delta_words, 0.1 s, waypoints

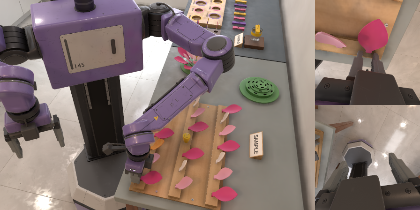R -297 606 460, 0 100 0, -94 0 -35, 94. L -58 812 501, -6 100 1, -24 0 -97, 23. Base. Camera 840, 1 70 71, 100 -1 0

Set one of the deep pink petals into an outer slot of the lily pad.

R right 0 L up 1 tipaway 0 close 16 B500500500
